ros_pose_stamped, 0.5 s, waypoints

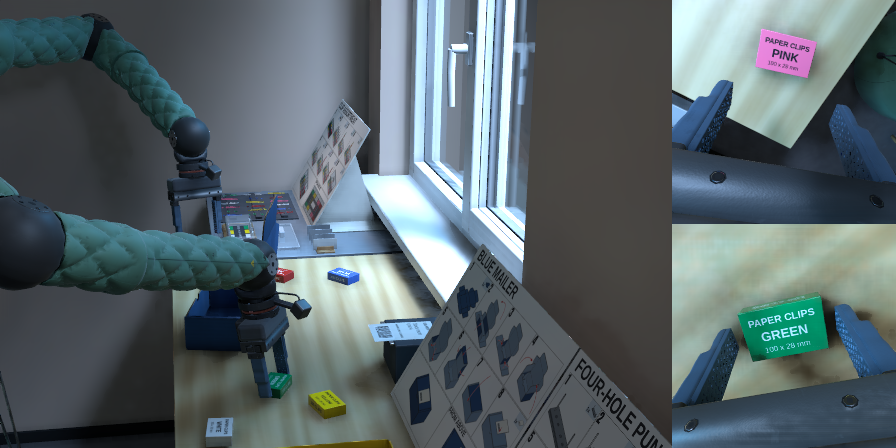R 755 -236 20, 16 -5 -99, -31 -95 0, 78. L 567 339 105, 7 -16 -99, -90 -44 0, 79. Base. Camera 835 -1845 798, 2 95 -30, 100 -2 0
right_pose: {position: {x: 0.7551, y: -0.2358, z: 0.0195}, orientation: {x: 0.984, y: -0.155, z: 0.084, w: 0.012}}
right_gripper: {position: 0.0783}
left_pose: {position: {x: 0.5665, y: 0.3390, z: 0.1054}, orientation: {x: 0.846, y: -0.526, z: 0.072, w: 0.047}}
left_gripper: {position: 0.0786}
base: {forward: 0.0000, left: 0.0000, turn_left: 0.000}

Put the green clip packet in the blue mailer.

right_pose: {position: {x: 0.7557, y: -0.2366, z: 0.0172}, orientation: {x: 0.984, y: -0.156, z: 0.085, w: 0.011}}
